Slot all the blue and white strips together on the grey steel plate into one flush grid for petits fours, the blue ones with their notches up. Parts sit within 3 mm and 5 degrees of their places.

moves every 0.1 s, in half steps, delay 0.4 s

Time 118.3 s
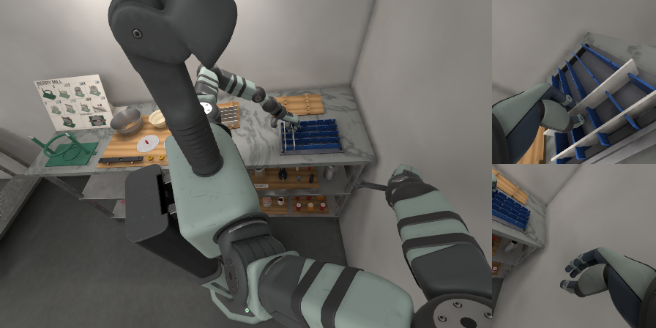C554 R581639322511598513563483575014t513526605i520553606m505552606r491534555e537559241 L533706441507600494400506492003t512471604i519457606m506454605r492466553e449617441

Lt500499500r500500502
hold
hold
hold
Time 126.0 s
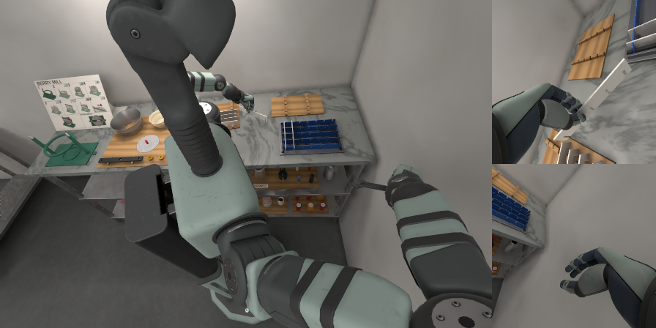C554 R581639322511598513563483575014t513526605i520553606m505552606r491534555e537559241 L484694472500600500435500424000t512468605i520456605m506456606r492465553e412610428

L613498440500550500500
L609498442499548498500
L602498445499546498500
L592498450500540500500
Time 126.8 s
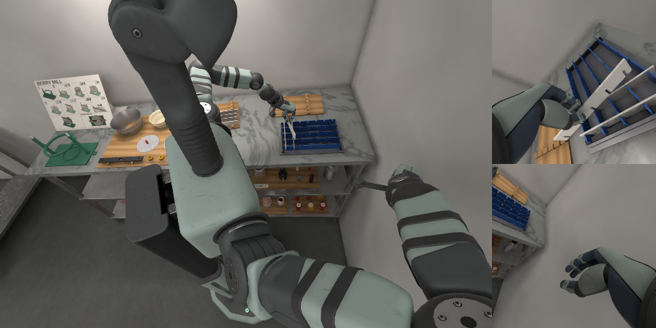C554 R581639322511598513563483575014t513526605i520553606m505552606r491534555e537559241 L531694447500600499401500487000t512468605i520456605m506456606r492465553e444614441

hold
hold
hold
hold
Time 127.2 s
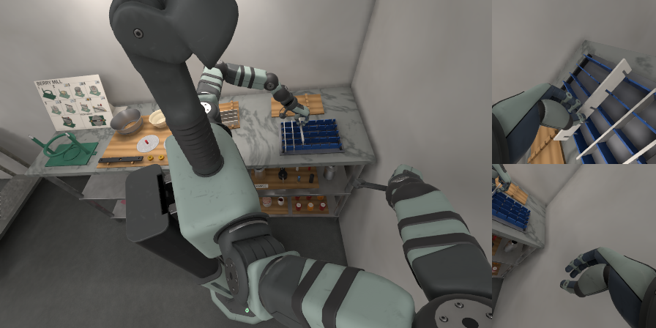C554 R581639322511598513563483575014t513526605i520553606m505552606r491534555e537559241 L543696440499600499400499505000t512468605i520456605m506456606r492465553e456615441

hold
hold
hold
hold
L499500498502500499500
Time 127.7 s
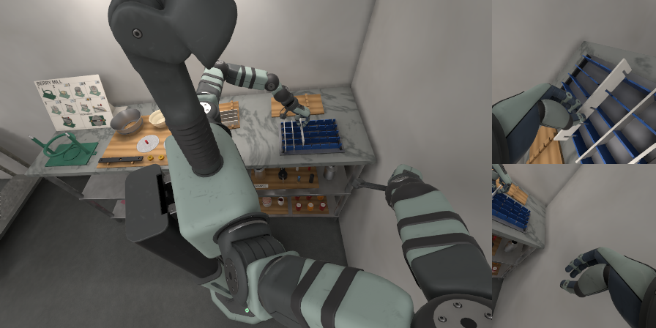C554 R581639322511598513563483575014t513526605i520553606m505552606r491534555e537559241 L543696440499600499400499506000t512468605i520456605m506456606r492465553e457615441

L499500498505500497500
L498502496509500496500
L498502496509502496500
L498502496507502496500
L499500498
L499504498
L499506498
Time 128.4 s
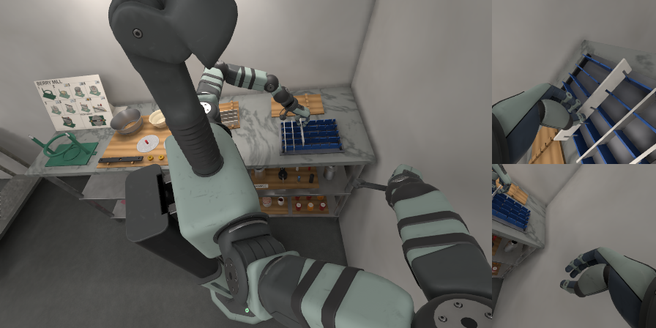C554 R581639322511598513563483575014t513526605i520553606m505552606r491534555e537559241 L543697440501600503400501506000t512468605i520456605m506456606r492465553e456615441

L498508496
L498510496
L498510496
L499510498
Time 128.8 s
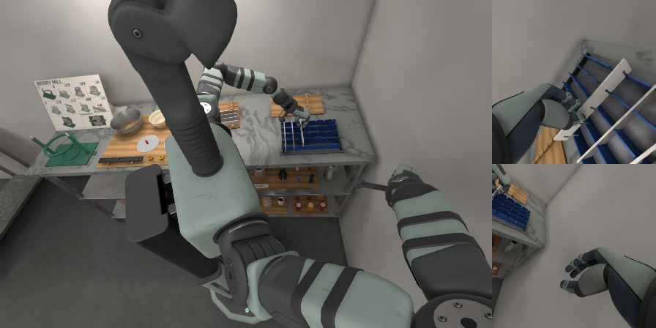C554 R581639322511598513563483575014t513526605i520553606m505552606r491534555e537559241 L543698440502600506400502506000t512468605i520456605m506456606r492465553e456616441

L499510498
L499510498
L499508498
L499508498
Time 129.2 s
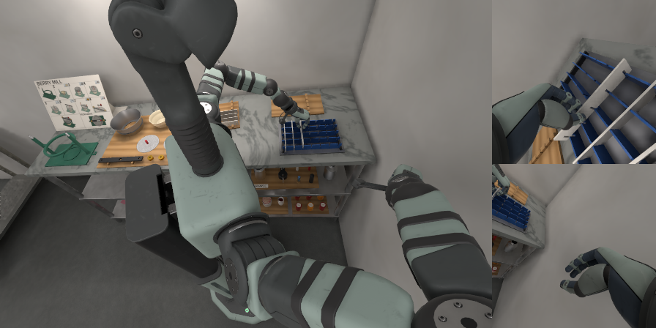C554 R581639322511598513563483575014t513526605i520553606m505552606r491534555e537559241 L543700440502600506400502506000t512468605i520456605m506456606r492465553e457617441

L499508498
L497508499497500499500
L497508499
L499510498496500500500
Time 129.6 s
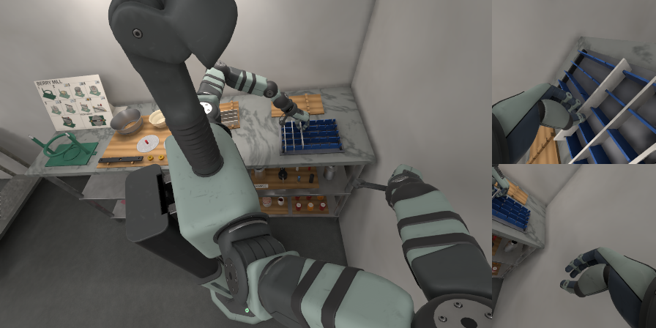C554 R581639322511598513563483575014t513526605i520553606m505552606r491534555e537559241 L543703440502600505400502506000t512468605i520456605m506456606r492465553e457617441

L499510498
L499510498
L497508499498500501500
hold
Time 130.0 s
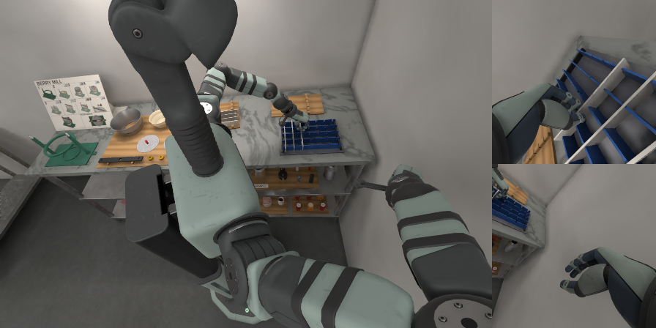C554 R581639322511598513563483575014t513526605i520553606m505552606r491534555e537559241 L543705440503600504400502506000t512468605i520456605m506456606r492465553e458618441

hold
hold
Lt501498499
L499502498t500499500i500501500m500501500
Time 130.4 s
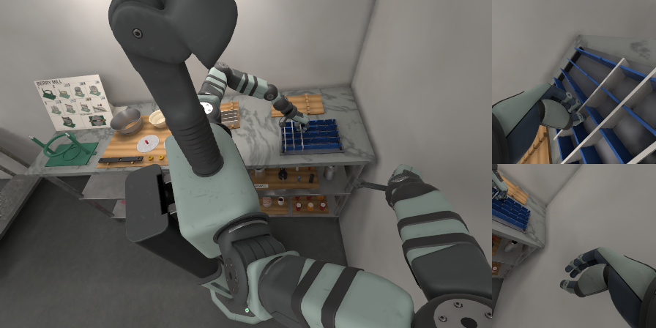C554 R581639322511598513563483575014t513526605i520553606m505552606r491534555e537559241 L543707440502600502400502507000t512468605i520456605m506456606r492465553e459619441

Lt500501500i500499500m500499500
L498498496
L498490496t500501500i500498500m500499500
L499480498t500501500m500498500
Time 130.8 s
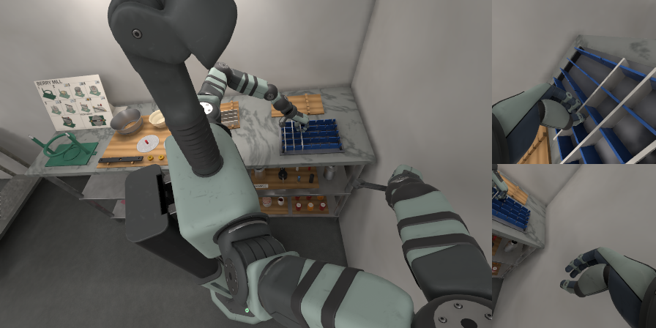C554 R581639322511598513563483575014t513526605i520553606m505552606r491534555e537559241 L543707440502600502400502506000t513469605i520456605m506456606r492465553e459619441

L497462499t500503500i500497500m500497500
L491448500500496500500t500506500i500493500m500492500r500500501
L468454511500486500500t500504500r500501502
L441468525500474500500t500502500
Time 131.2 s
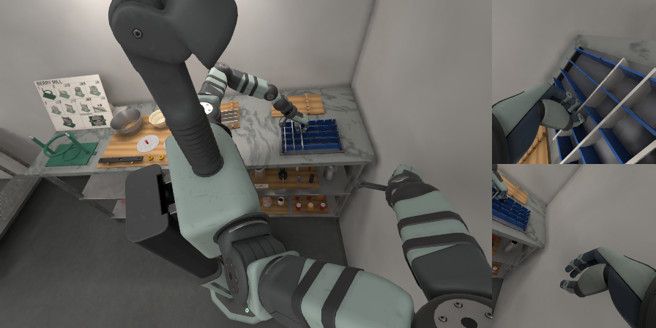C554 R581639322511598513563483575014t513526605i520553606m505552606r491534555e537559241 L543707440502600502400502507003t512470605i520455605m506455606r492465553e459619441

L411484537499462498500m500499500
L392494544499454498500r500500501
L380498550500448500500t500499500
L378498551500446500500
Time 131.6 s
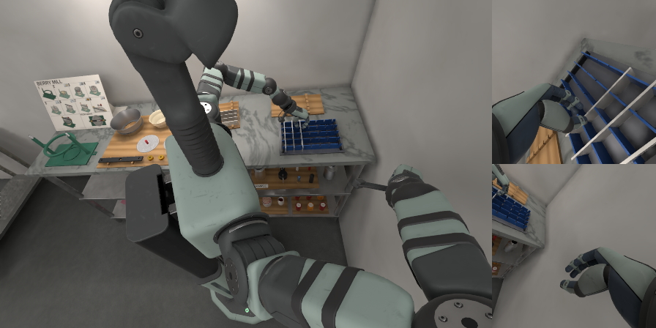C554 R581639322511598513563483575014t513526605i520553606m505552606r491534555e537559241 L541699441502600502400502502014t512474605i520449605m506448606r492466554e454616441

L380498550500446500500e416486470
L380500550498448501500e426482467
L380498550498448501500e433482464
L380498550500446500500
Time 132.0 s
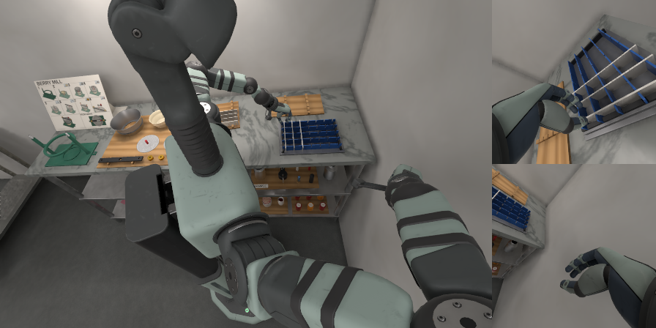C554 R581639322511598513563483575014t513526605i520553606m505552606r491534555e537559240 L520697451502600502404502471015t512475605i520447605m506447606r492466555e434614439

L380498550500446500500
L378498551500448500500
L380498550500448500500
L380498550500446500500
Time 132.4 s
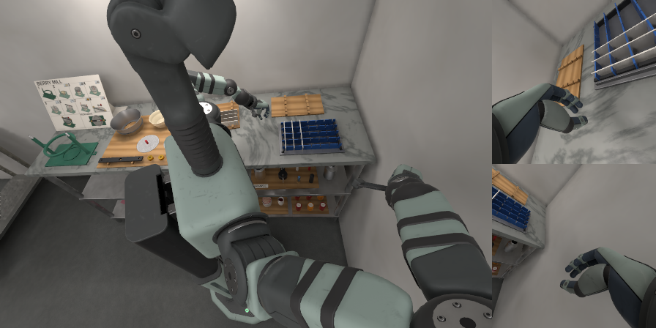C554 R581639322511598513563483575014t513526605i520553606m505552606r491534555e537559241 L495697463501600501422502437014t512474605i520447605m506447606r492466555e417610431

L382498549498446501500
L383498549498448501500
L391498545500452500500
L403498539500458500500
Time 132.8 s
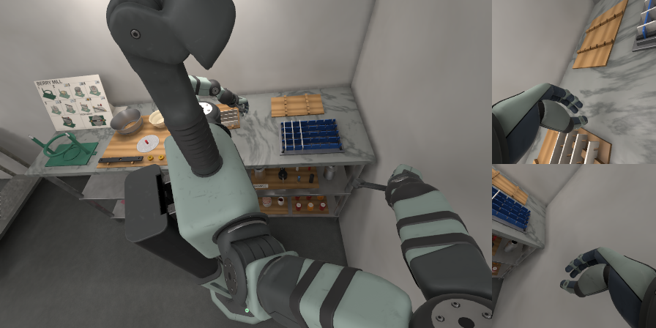C554 R581639322511598513563483575014t513526605i520553606m505552606r491534555e537559241 L470697474501600501452501412014t512474605i520447605m506447606r492466555e406608424

L427500529501468502500
L448502521501478502500
L472510511500488500500
L487516504500494500500
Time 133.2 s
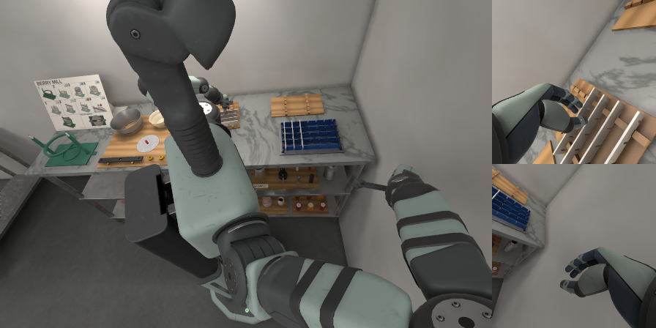C554 R581639322511598513563483575014t513526605i520553606m505552606r491534555e537559241 L446697485500600500488500401014t512474605i520447605m506447606r492466555e401608419

L497516499
L498510496
L498504496
hold
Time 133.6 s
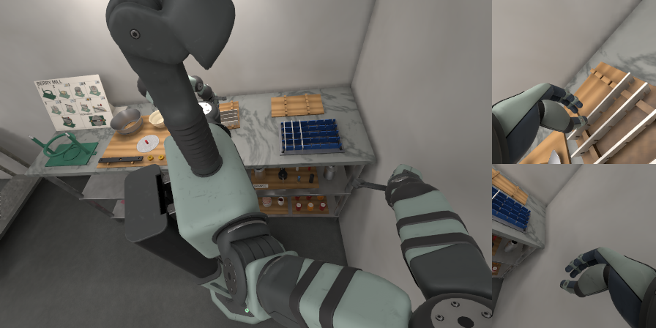C554 R581639322511598513563483576014t513526605i520553606m505552606r491534555e537559241 L434698491500600500505500400014t512474605i520447605m506447606r492466555e401608419

hold
hold
L499504498
L499510498
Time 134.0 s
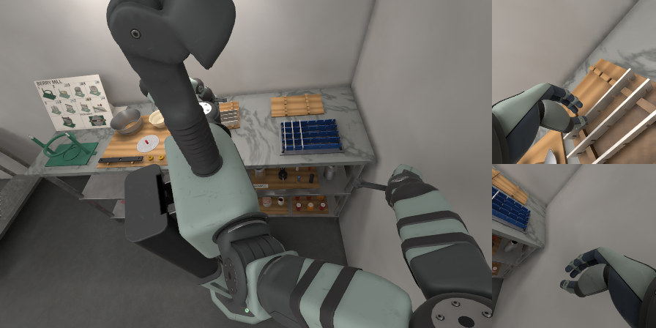C554 R581639322511598513563483575014t513526605i520553606m505552606r491534555e537559241 L434701491500600500506500400014t512474605i520447605m506447606r492466555e402609420

L498520496
L500526496t500497500i499502500m500503500
L501524497t500494500i499505500m500506500
L499514498t500494500i500505500m500506500
L499506498t500494500i500506500m500507500
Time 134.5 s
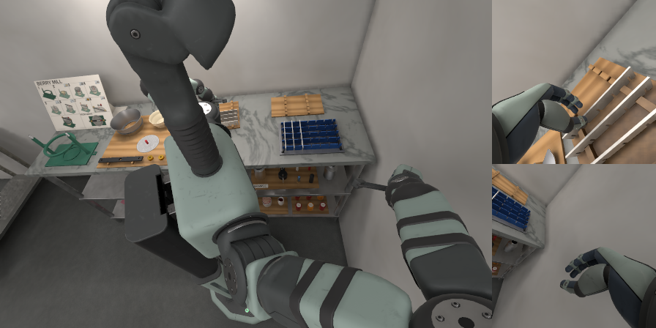C554 R581639322511598513563483575014t513526605i520553606m505552606r491534555e537559241 L434702491500600500506500400014t512474605i520447605m506447606r492466555e403610420

Lt500494500i500506500m500506500
Lt500498500i500506500m500503499
Lt501494498i500501499m499503498
Lt501493497i499501498r500500498
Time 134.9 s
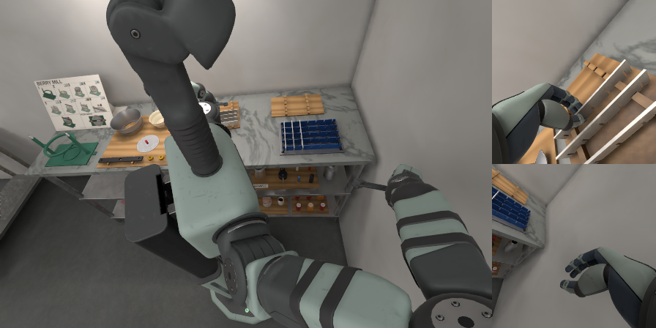C554 R581639322511598513563483575014t513526605i520553606m505552606r491534555e537559241 L434707491500600500506500400005t512469605i520451606m506452606r492466555e404611422

hold
Lt501495498r500500497
L498488496i500501499
L498476496t500496499
